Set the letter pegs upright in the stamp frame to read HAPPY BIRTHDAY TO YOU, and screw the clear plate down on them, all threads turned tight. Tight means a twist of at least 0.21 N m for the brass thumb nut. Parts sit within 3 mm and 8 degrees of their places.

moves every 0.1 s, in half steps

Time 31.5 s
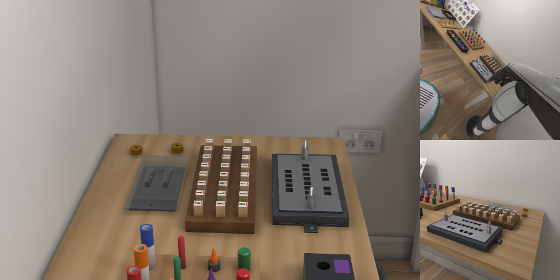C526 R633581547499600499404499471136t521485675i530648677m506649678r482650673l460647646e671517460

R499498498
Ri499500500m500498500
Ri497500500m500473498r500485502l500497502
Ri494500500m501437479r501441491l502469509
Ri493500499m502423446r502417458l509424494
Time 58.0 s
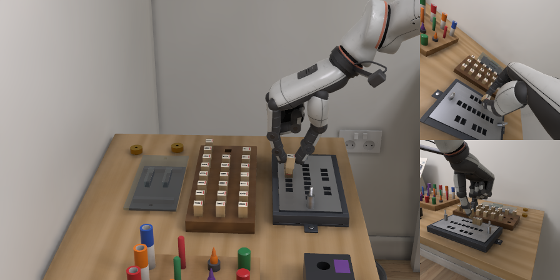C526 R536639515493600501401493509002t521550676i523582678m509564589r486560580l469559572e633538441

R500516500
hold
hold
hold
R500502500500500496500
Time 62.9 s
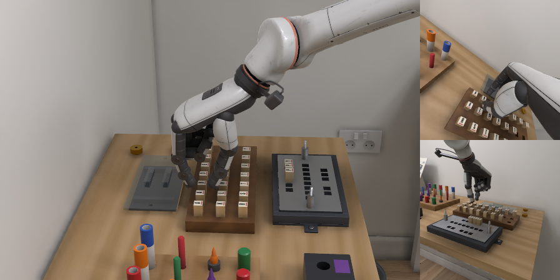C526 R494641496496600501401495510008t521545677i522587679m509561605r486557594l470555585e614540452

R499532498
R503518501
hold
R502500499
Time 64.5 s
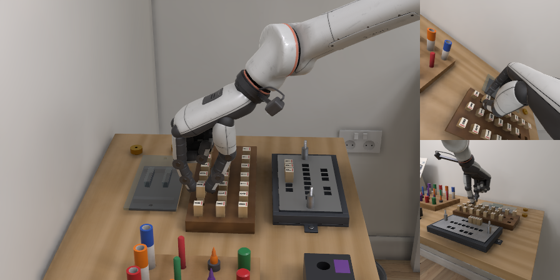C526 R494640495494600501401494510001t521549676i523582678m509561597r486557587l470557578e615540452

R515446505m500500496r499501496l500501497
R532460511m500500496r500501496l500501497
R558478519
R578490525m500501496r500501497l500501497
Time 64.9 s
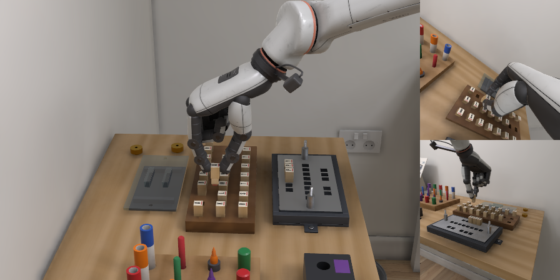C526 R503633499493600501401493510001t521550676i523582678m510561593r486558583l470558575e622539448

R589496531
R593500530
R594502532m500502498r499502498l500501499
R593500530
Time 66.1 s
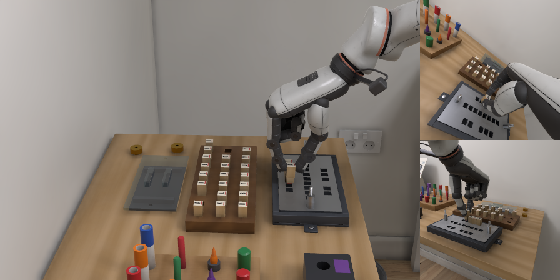C526 R536640510493600500401493510002t521550676i523582678m510564589r486560580l469560572e635538439

Rt502511497r500502499
hold
hold
R500502500
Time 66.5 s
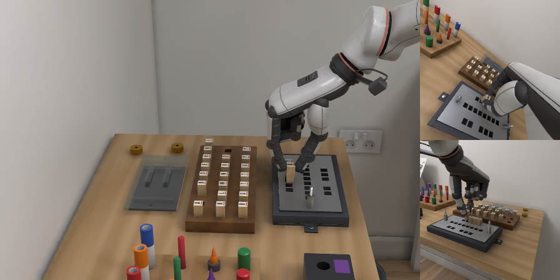C526 R536640510494600501401494510002t522549676i523582678m510564589r486561579l469560572e635538439

R498506501502502499500
R497510499
R499510498
R500510500
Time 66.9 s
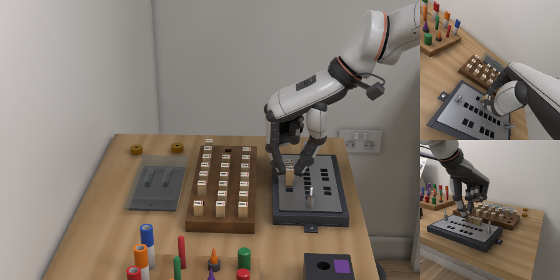C526 R536642510494600501401494510002t522549676i523582678m510564589r486561579l469560572e634538440

R500510500
R502510499
R502510499
R500510500
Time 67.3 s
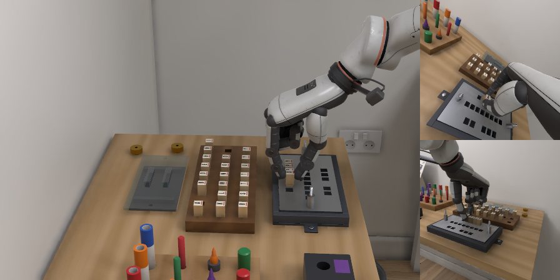C526 R536644510494600501401494510002t522549676i523582678m510564589r486561579l469560572e633538441

R500510500
hold
hold
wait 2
Rt502510497i501490497
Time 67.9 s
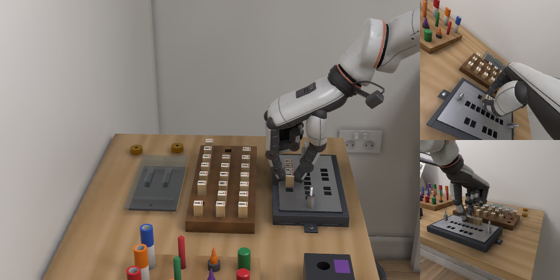C526 R536646510494600501401494511002t522549676i523582678m510564589r486561579l469560572e633538441

Rt501505499i501495499
Rt500499500i500501500
hold
Rt500498500i500501500
Rt500498500i500502500
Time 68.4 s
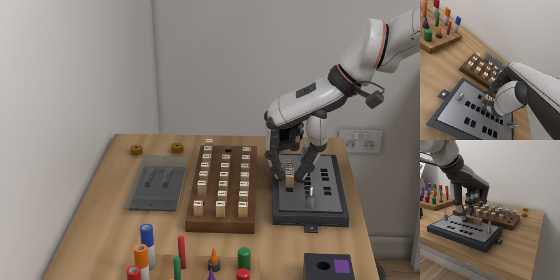C526 R536646510494600501401494510005t522547677i523583679m510564589r486561579l469560572e633538441

Rt500497500
Rt500498500i499502500
Rt500499500i499502500m500500503r500499502l500500503
Rt500501500m499498510r500497509l501497507
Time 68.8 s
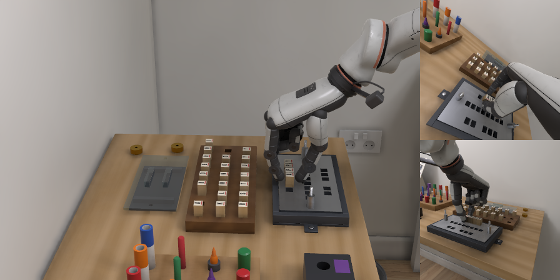C526 R536646510494600501401494510009t521545677i522586678m510564591r486561581l468560574e633538441

Rm499499507r500498506l502495507
Rm499499509r500498509l501497507
Rm500499507r500499507l500500504
Rm500499507r500499506l500501504
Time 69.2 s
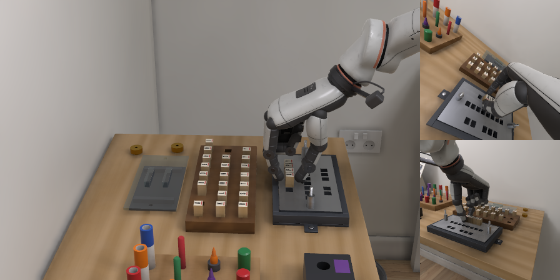C526 R536646510494600501401494510007t522546677i522587679m509562602r486558592l469556582e633538441

Rm500500503l501500502
Rm500500502
R500490500r500500501l501499501
R500476500m500500501
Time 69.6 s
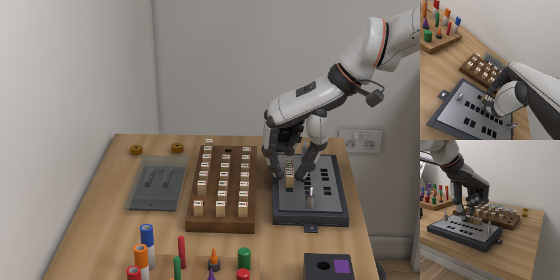C526 R536644511494600501401494510007t522546677i522587679m509561605r486557594l470555584e633538441

R494462501
R485456507
R461464521
R436480534499500498500
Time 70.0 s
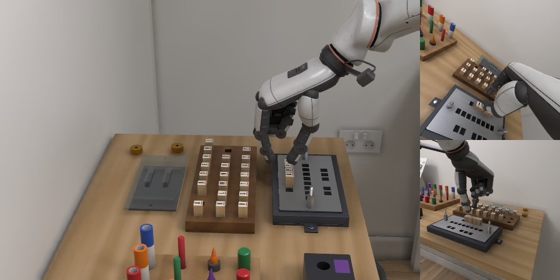C526 R530636514494600501401494511007t522546677i522587678m509562605r486557594l470555584e633538442

R416492544
R411498547
R410500548
R409500546500498504500
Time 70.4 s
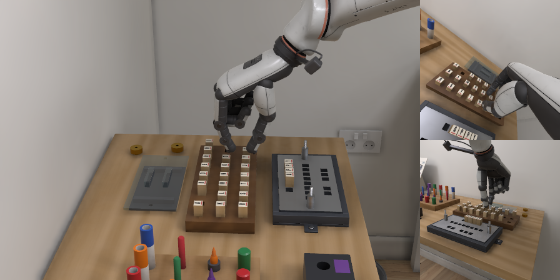C526 R513636523496600500401496510007t522546677i522587678m509562605r486557594l470555584e619540456

R416506544
R427514537
R448526527
R473538514
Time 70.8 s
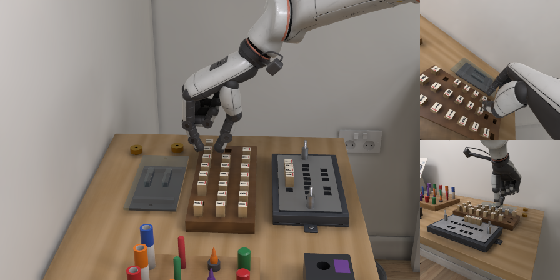C526 R497639531496600500401496509007t522546677i522587678m509562605r486557594l470555584e606545467

R492538502
R499530498
R502518499
hold
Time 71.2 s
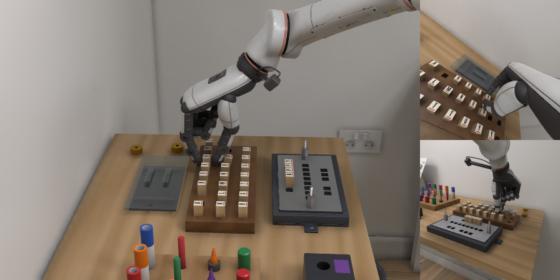C526 R496646532494600500401494509006t522547676i522587678m509562605r486557594l470555584e604547468

Rt500499500
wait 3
R503498498t499498501
hold
R503498498t499497501
hold
hold
Rt500503500i500495500
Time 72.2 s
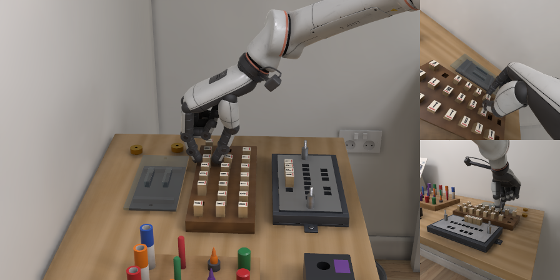C526 R496646532494600501401494509006t521547677i522587678m509562605r486557594l470555584e604547468

Rt500505500i500494500
Rt500505500i500494500
Rt500502499i500496499
Rt501506498i502492497m500500498r500500498l500500499
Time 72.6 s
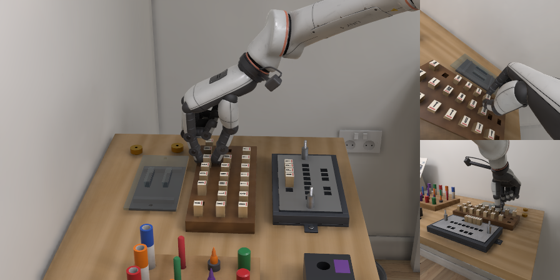C526 R496646532494600501401494509002t521549677i522583679m509562605r486557594l470555584e604546468

Rt501511496i502488495m500499495r500500496l501500496
R501494497t501513496i502487496r500500496
R501482497m500500495r500500496l501501496
R502466499m500500495r500500496l501501496
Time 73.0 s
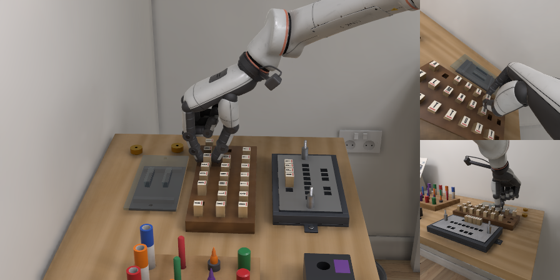C526 R496646531494600501401494509000t521550676i522582678m509561601r486557590l470555581e604546468

R503448498r500500496
R509442492m500500496r500501496l500501497
R523450479m500500496r499501496l500501497
R542470465
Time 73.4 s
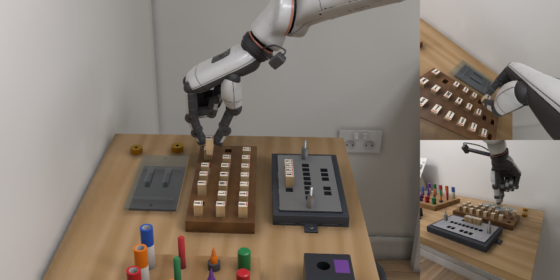C526 R497635530494600501401494509001t521550677i522582678m509562596r486558585l470557577e609544464

R559486448m500500496r499501496l500501497
R572494438
R577498435m500501497l500501498
R580500435m500502498r500502498l500501499
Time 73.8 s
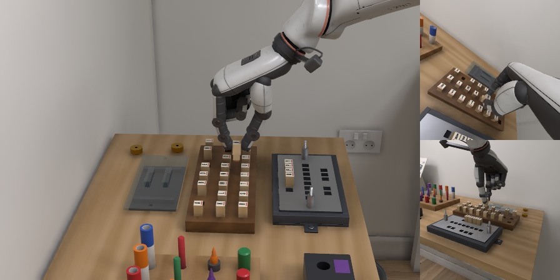C526 R511633519493600501401493510001t521550677i522582678m509562591r486558581l469558573e622539451

R583500440
R584500449
R576502468
R566510481
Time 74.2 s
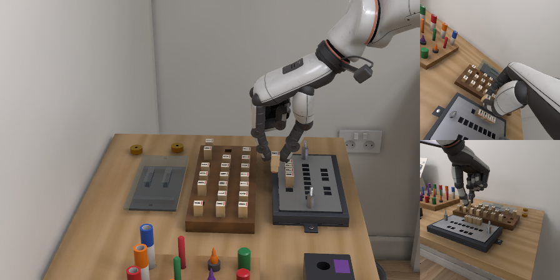C526 R530633507493600502401492510002t521550677i522582679m509564590r486560580l469559572e636538438

R540524492
R517534497
R504534500
R503524501
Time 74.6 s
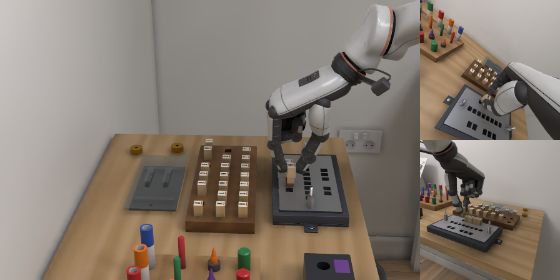C526 R536638506493600501401493510002t521550676i522582679m509564590r486560580l469559572e637538436

R500510500
hold
hold
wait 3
R498500501
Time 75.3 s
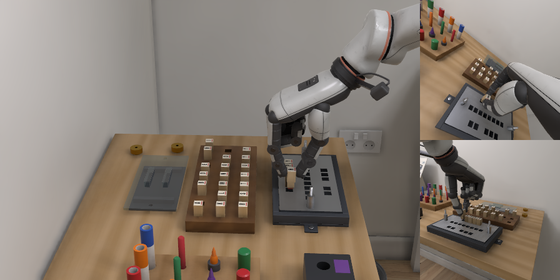C526 R536641506494600501401494509002t521550676i522582679m509564590r486560580l469559572e637538437

hold
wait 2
R500500500
R501504502
R501510502501502502500
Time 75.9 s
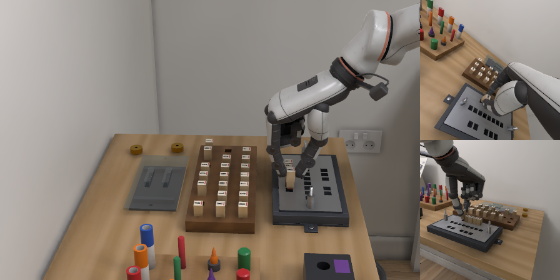C526 R536641506494600501401494509002t521550676i522582679m509564590r486560580l469559572e636538438

R500512500
R499510498500500500500
R500508500
R500508500
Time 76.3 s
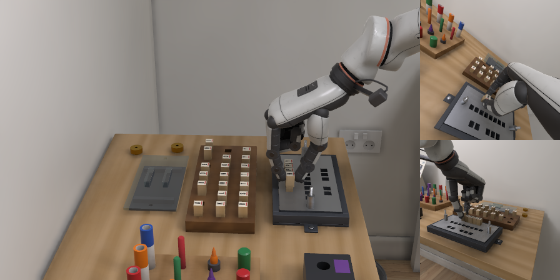C526 R536643506494600501401494510002t521550676i522582679m509564590r486560580l469559572e636538438

R502510499
R502510499
R500508500
R500508500
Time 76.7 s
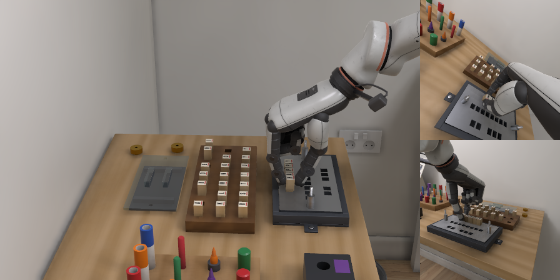C526 R536646506494600501401494510002t521550676i522582679m509564590r486560580l469559572e635538439

hold
hold
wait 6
Rt501507498i501493498
Rt500501500i500499500
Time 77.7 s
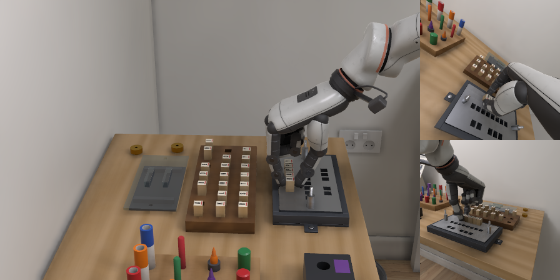C526 R536646506494600501401493510002t521550676i522582679m509564590r486560580l469559572e635538439

Rt500499500i500501500
R502500499t500498500i500501500
Rt500498500i500502500
Rt500497500i499502500
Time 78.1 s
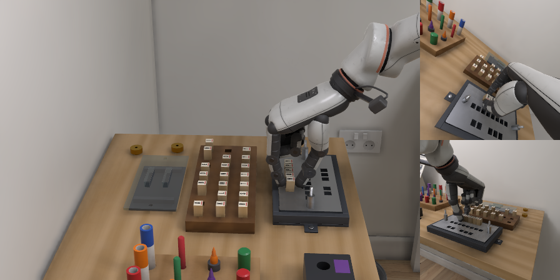C526 R536646506494600501401494510005t521548677i522584679m509564590r486560580l469559572e635538439

Rt500497500i499504500
Rt500499500m500500503r500499502l500499502
Ri500502499m500497506r500499505l501498505
Rm500499505r500499505l502496506
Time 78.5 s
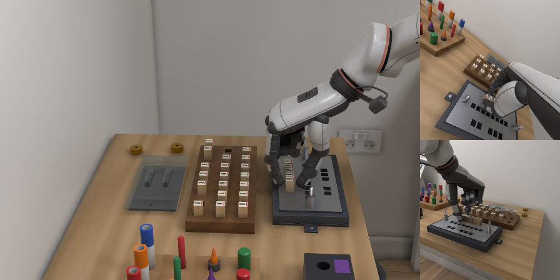C526 R536646506494600501401494510008t521546677i522588679m509563593r486559582l469558575e635538439

Rm499499509r500498509l501498507
hold
Rm499500507r500499506l500500505
Ri500499500m500500503
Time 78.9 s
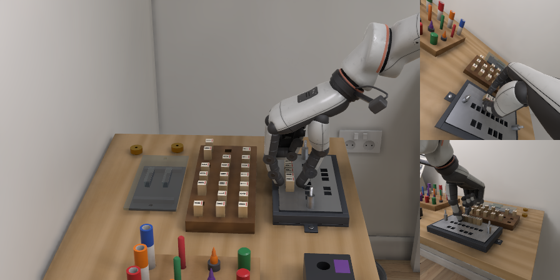C526 R536646506494600501401494510008t521546677i522588678m509562601r486557590l469556581e635538439

Rm500500503r500500503
R500492500m500500503l501500501
R500480500
R498468501
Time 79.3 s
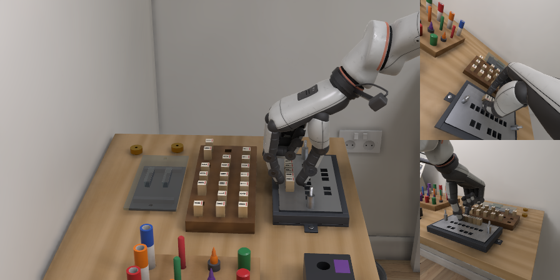C526 R536644506493600501401493510007t521546677i522587678m509561605r486557594l470555584e635538439

R494458509
R483458522
R464470545
R448486562
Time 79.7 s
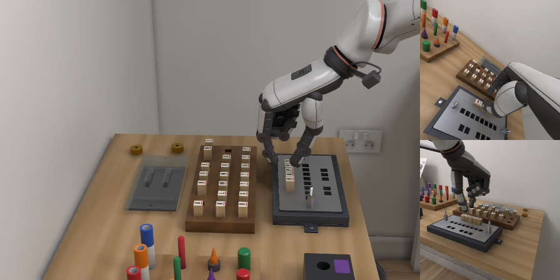C526 R533637510493600501401493510007t521546677i522587678m509561606r486557594l470555584e633538441

R441496573
R441504573
R448514564
R461526547501500502500
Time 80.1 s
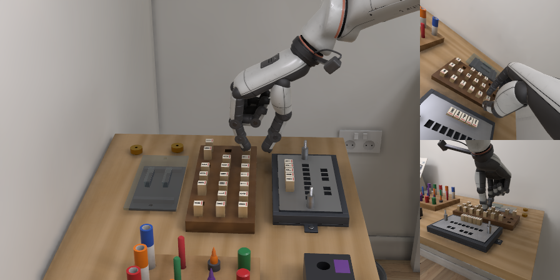C526 R519637526495600500401495510007t521546677i522587678m509561606r486557594l470555584e620540456

R479536527
R494540509
R500532500m499500500
R502520499
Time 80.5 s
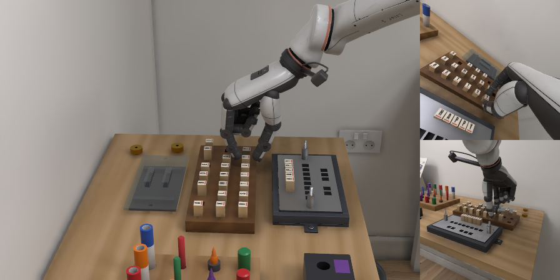C526 R516645530494600500401494510007t521546677i522587678m509561606r486557594l470555584e616541461

hold
R502500499
Ri501500500
hold
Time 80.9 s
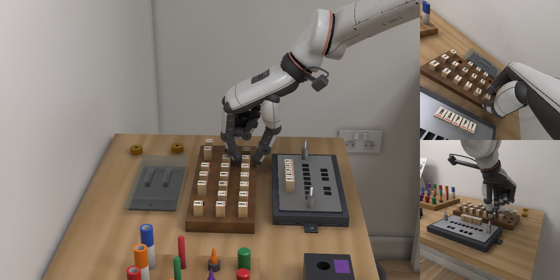C526 R516646530494600500401494510007t521546677i522587678m508561606r486557594l470555584e616541461

Rt501505500i501496500
hold
Rt500505500i500496500
Rt500501500i500499500
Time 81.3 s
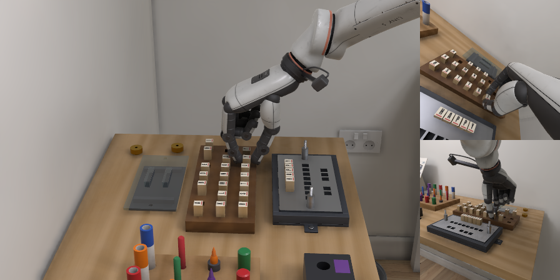C526 R516646530494600500401494510002t521549677i524584678m508562606r486557594l470555584e616541461

Rt500505498i500494498m500500498r500500498l500500499
Rt501510496i501490496m500499495r500500496l501500496
R502492499t501512496i501488496r500500496
R502478499m501500495r500500496l501501496
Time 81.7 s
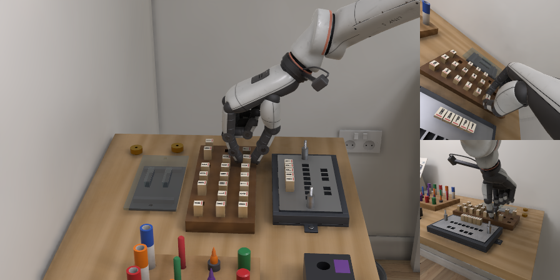C526 R516646530494600500401494510000t521551676i523583678m508561602r486557590l470556581e616541461

R502460499m501500495r500500496l501501496
R503446498r500500496
R518446499m500500496r500501496l500501497
R541458498m500500496r500501496l500501497
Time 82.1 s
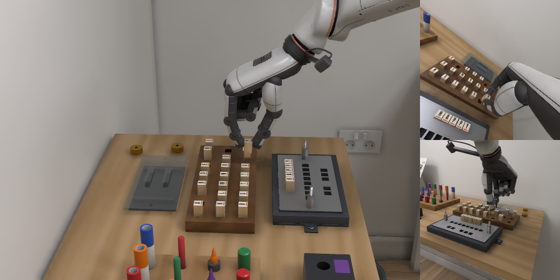C526 R518636530494600501401494510000t521550676i523583678m509561597r486557586l470557577e619540458

R567476499
R590490497m500500496r499501496l500501497
R599498498
R594504497m500501497r499502498l500501498
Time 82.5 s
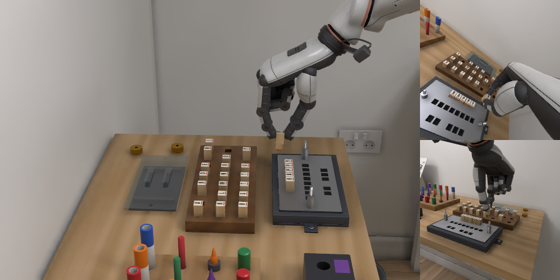C526 R536633530493600501401492510000t521551676i523583678m509562592r486558581l469558573e627538450

R573512498
R544526499m500502498r500502499l500501499
R521534499
R506534499r500502499
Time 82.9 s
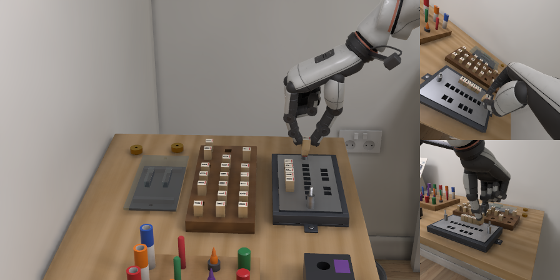C526 R546637530493600501401493510002t521551676i523583678m509564590r486560580l469559572e630538447

R502524499
hold
hold
hold
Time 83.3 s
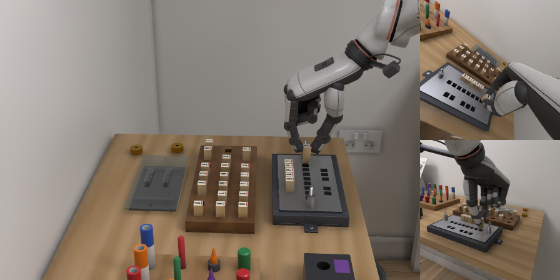C526 R547640530494600500401494510002t521551676i523583678m509564589r486561580l469560572e629538448

R499500498501500497500
R497504499499500494500
R497508499499500494500
R500510500500500496500
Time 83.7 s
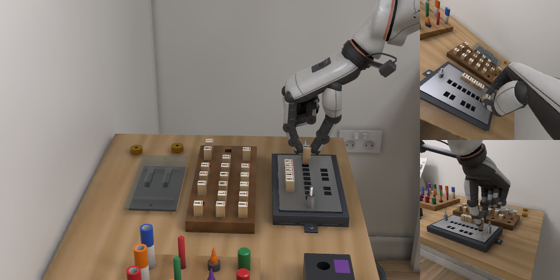C526 R546641530497600500401497510002t521551676i523583678m509564589r486561580l469560572e628538449

R501510497
R499510498
R499510498
R502510499
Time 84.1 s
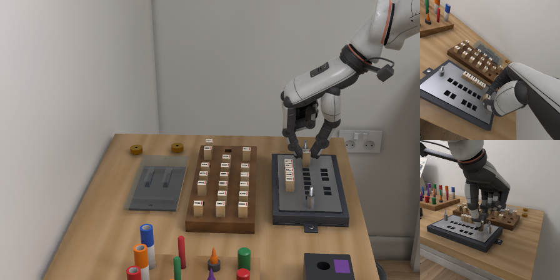C526 R546644530498600500401498510002t521551676i523583678m509564589r486561580l469560572e628538450

R502508499
R500508500
R499508498
R501504497
